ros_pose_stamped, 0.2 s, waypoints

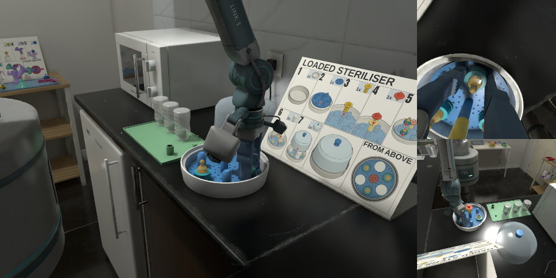R 564 -187 36, -1 0 -100, -94 -33 0, 41. Camera -10 -641 458, 64 65 -41, 71 -70 -1
pose: {position: {x: 0.5641, y: -0.1871, z: 0.0364}, orientation: {x: 0.815, y: -0.579, z: -0.002, w: 0.001}}
gripper: {position: 0.0411}

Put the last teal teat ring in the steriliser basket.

pose: {position: {x: 0.5641, y: -0.1873, z: 0.0359}, orientation: {x: 0.815, y: -0.579, z: -0.003, w: 0.001}}
gripper: {position: 0.0334}
